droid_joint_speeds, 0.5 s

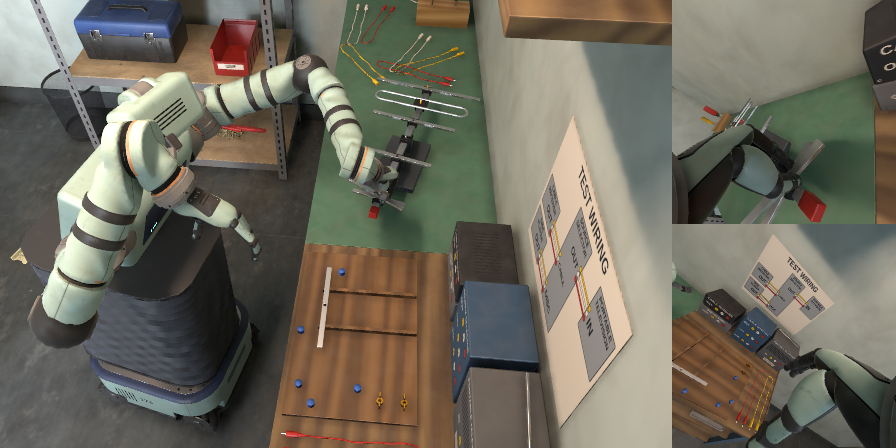R joints 142 80 -55 89 159 -152 107, 483 -265 454, 0 0 -100, 100 0 0, 81, tips 13 -10 103, 18 89 104, 3 90 105. L joints 126 55 -97 88 124 -125 166, 638 205 132, 1 1 -100, -40 -92 -1, 6, tips 13 -28 105, 16 -47 106, 4 -48 105. Torso joints 92. Base. Camera 814 -737 1134, -20 62 -76, 95 30 -1

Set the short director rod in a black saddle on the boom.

[0.00, 0.00, 0.00, 0.00, 0.00, 0.00, 0.00, 0.00, 0.000, 0.000, 0.000, 0.000, 0.000, 0.000, 0.000, 0.000, 0.000, -0.02, 0.18, -0.19, -0.26, 0.10, -0.05, 0.08, 1.00, 0.000, 0.000, 0.000, 0.000, 0.000, 0.000, 0.000, 0.000, 0.000, 0.000, 0.000, 0.000, 0.000]
